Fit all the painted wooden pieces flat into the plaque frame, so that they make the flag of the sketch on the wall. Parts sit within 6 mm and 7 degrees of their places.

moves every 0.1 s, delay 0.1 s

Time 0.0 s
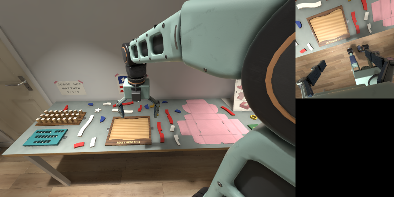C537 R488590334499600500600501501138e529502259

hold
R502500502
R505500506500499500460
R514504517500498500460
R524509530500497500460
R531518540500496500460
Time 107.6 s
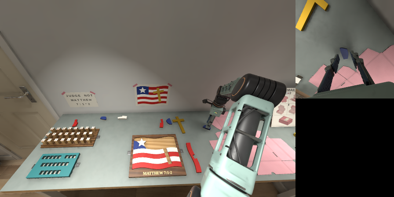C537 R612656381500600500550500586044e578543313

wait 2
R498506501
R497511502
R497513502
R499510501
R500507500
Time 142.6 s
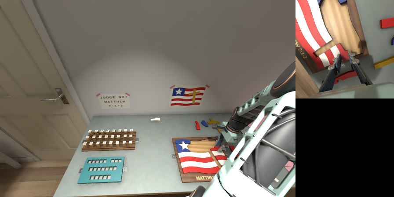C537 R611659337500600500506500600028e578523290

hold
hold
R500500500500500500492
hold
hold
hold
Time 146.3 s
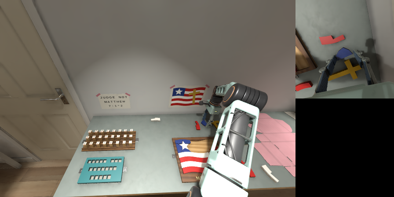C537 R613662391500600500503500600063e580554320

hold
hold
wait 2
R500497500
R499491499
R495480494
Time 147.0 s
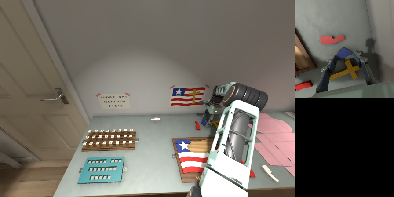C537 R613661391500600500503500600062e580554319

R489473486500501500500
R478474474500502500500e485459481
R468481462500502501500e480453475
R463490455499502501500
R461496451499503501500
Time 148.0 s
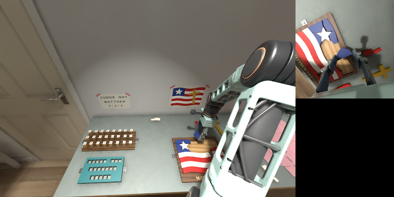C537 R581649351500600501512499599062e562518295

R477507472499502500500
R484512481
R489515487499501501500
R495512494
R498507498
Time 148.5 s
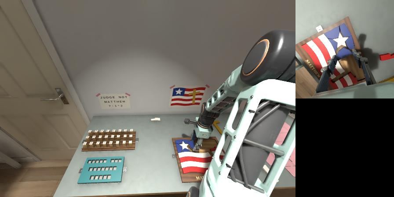C537 R572655339500600500514500599062e556513291

hold
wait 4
R500501500
R500503499
R500505499500501500500
R500506499
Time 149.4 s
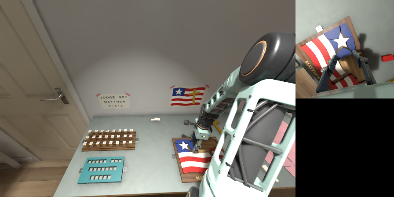C537 R571657339500600500514500599062e557514292

R500506500
R500505500
R498502499
R496501498
R495500498
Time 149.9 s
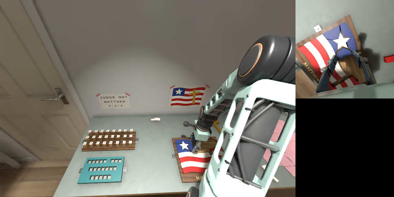C537 R571659339500600500515500599062e557515294

R497500500
R498501500
hold
hold
hold
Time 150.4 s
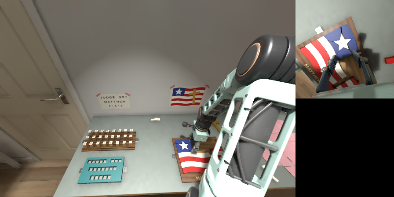C537 R570660338500600500515500599062e557515294

R500500500500500500510
hold
hold
hold
hold
R501500500500500500492
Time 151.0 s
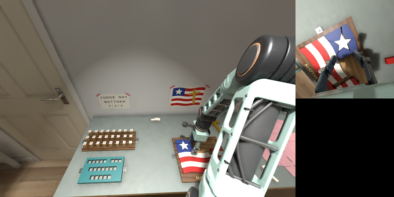C537 R570660338500600500515500599072e557515294

hold
R500500500
hold
hold
hold
R503496500500501500479
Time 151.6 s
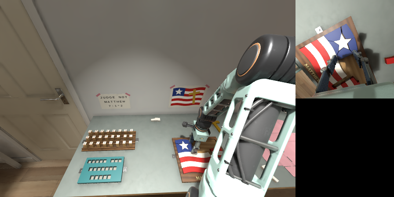C537 R570660338500600500515500599064e557515294

R508492499500504500500
R522486496500512500500
R538482493500520500500
R551486490500526500500
R558493489500531500500
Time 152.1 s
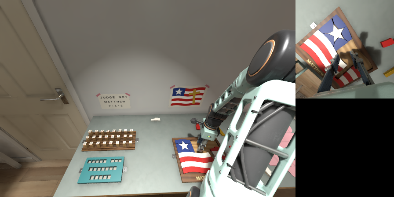C537 R582653336500600501536499593043e558513290

R562499489499533500500
R563500488499534500500
R563501488500533500500
R561501488500532499500
R557502489500530499500
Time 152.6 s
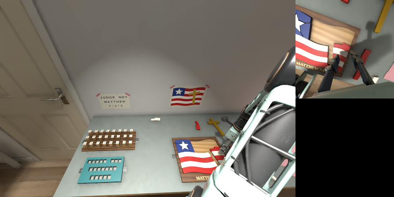C537 R616652330499600500584501554043e570518290

R550503491500527499500
R537506493500520499500
R524509496500513499500
R512508497500506499500
R503505499500502499500
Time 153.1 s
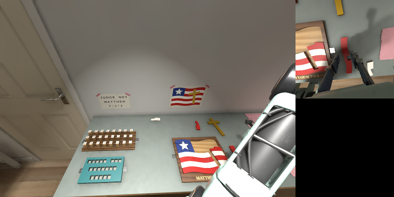C537 R637655327499600500598501518043e581527293

R500502500
hold
hold
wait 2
R500506502
R500512503
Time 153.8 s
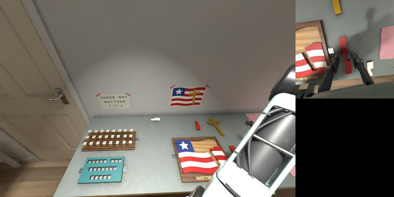C537 R637656327500600500598500517043e582528293

R499514503
R499512501500499500500
R500507500
R501503500
hold
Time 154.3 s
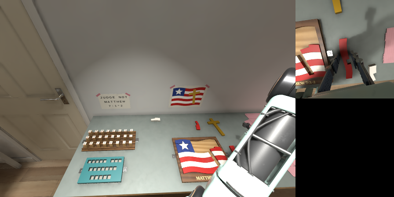C537 R637662328500600500598500518043e584531295

hold
R500500500500500500474
hold
hold
hold
hold
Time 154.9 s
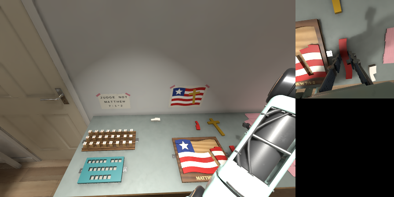C537 R637662328500600500598500518027e584531295

hold
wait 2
R500496500
R499491500500501500500
R495482502500506500500
R490475506500513500500
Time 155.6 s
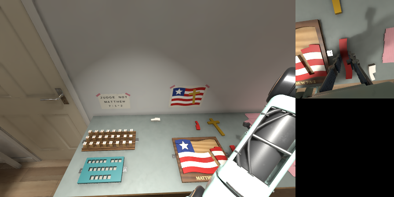C537 R637660328500600500598500518026e583530295

R480478513500524500500
R472486518499533500500
R467493521499539500500
R465498521500542500500
R465500521500543499500
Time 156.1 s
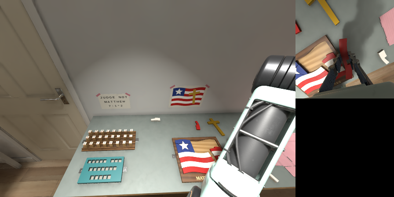C537 R625651335500600500595500469026e570524298

R465500521500542500500
R467500520500540500500
R470500519500537500500
R475502515500531500500
R480505512500525500500
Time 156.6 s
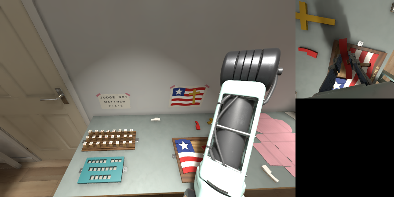C537 R606651346500600500547500412026e555523306

R486509508501517500500e487506511
R492511505501510500500e493507510
R496509503500505500500e499505506
R499506501
hold
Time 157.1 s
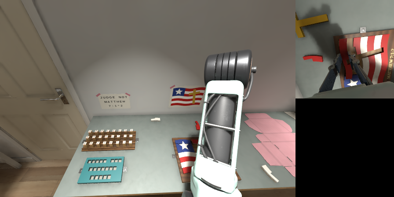C537 R599655350500600500519500402026e549526311

hold
hold
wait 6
R499501501
R498502502500500501500
R497503502
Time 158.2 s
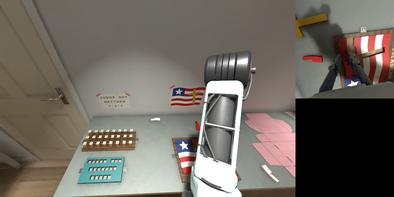C537 R599656350500600500519500402026e549526312

R499504501500500502500
R500504500
R501502500
hold
R501500501
R501501501500500499500
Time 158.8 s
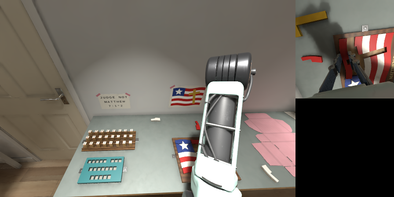C537 R599658351498600500519500402026e551527313

R500502500500500498500
R499503500500500498500
R499504501
R500505501
R500505501
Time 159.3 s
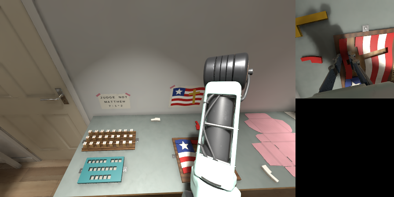C537 R599659351500600500519500402026e550528313

hold
R500501500
hold
hold
R500501500500500499510
R500501500500500499507
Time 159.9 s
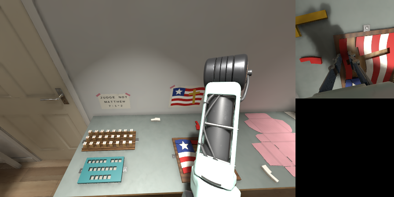C537 R599661351500600500519500402026e550529314

hold
hold
hold
hold
R500497500500499500500
R499493502500497500509
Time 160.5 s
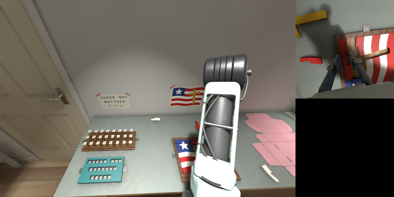C537 R599660351500600500519500402033e550529314

R499487508500491500500
R499484516500483500500
R498488524500474500500
R498494530499466500500
R497499533499463501500
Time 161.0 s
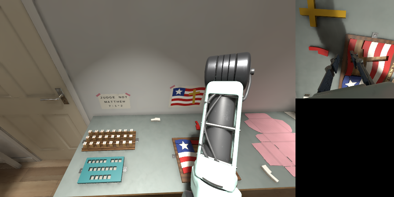C537 R598654360500600500549500413043e550527313

R497500533500463501500
R497500532501463500500
R497500530501465500500
R497501527500470500500
R498502522500475500500
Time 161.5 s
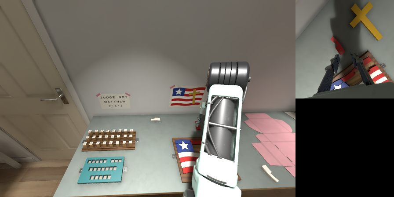C537 R596654376500600500593500464043e555533317

R499503515501484500500
R500505507501492500500
R499504503500497500500
R499503501500499500500
hold
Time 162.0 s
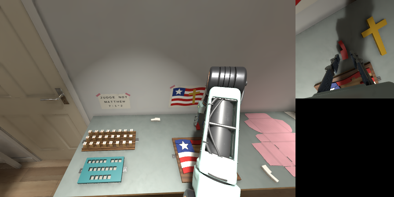C537 R595656382500600500599500485043e557538320

hold
hold
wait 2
R499506499
R498512499
R498514499500499501500
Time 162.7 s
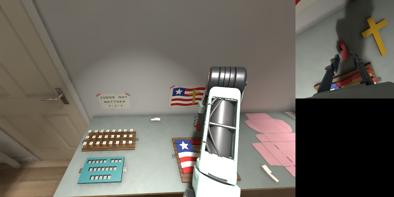C537 R595657382500600500599500485043e557538320

R500511500
R501507500500500500500
R500504500
hold
hold
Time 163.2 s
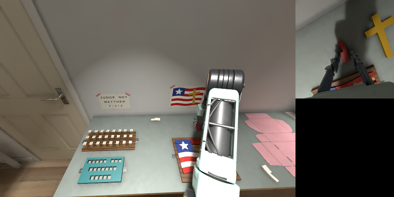C537 R595662382500600500599500486043e558541322

R500500500500500500474
hold
hold
hold
hold
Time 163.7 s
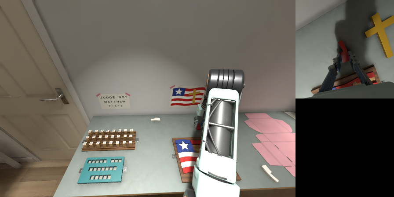C537 R595662382500600500599500486027e558541322

hold
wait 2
R500496500
R500490499500501500500
R498481494500506500500
R495475487500512500500
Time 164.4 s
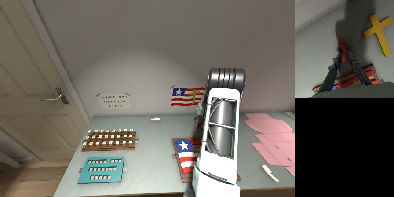C537 R595659381500600500599500484027e558539321

R491477475500522500500
R487485464500532500500
R485493459499537500500
R484497456499540500500
R484500456499540500500
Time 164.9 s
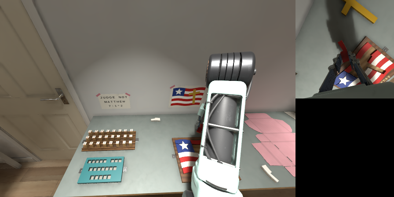C537 R589651364500600501577500436027e549526312

R484500456499540500500
R485500458499538500500
R487500462500534500500e482488485
R489502468500529500500e485491489
R490505474499524500500e491495493
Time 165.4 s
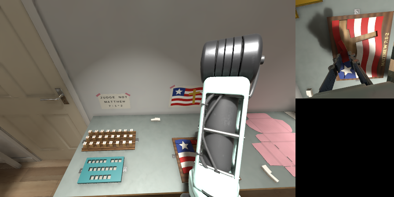C537 R581651342500600501517501401027e540517302

R494509483499516500500
R496513489499510500500
R498511494499505500500
R499506498
hold
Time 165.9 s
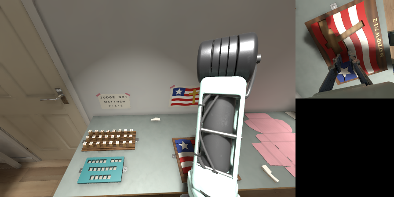C537 R579656335500600499494499400027e538516301

hold
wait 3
R500501500501500500500
R500503500501500501500
R500504499501500501500
R500505500
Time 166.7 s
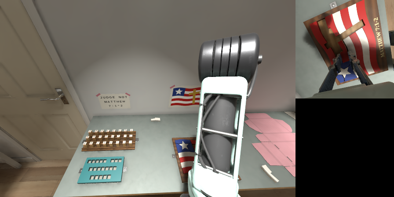C537 R578657335499600500494500400027e538516302

R500506500
R500506500
R498503498
R496501497500501500500
R496500497500502500500
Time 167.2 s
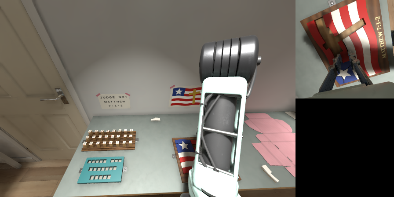C537 R578659334499600501494501400027e540517303

R498501498
hold
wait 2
R500501500500500500510
hold
hold
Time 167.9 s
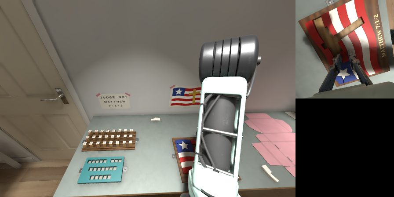C537 R577660334499600501492501400027e539517303

hold
hold
R500500500500500500492
hold
hold
hold
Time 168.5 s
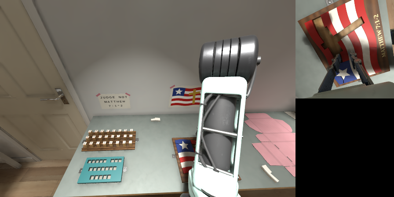C537 R577660333499600501492501400030e539517303

hold
R498496503500500500514
R494491508
R483484520
R472480532
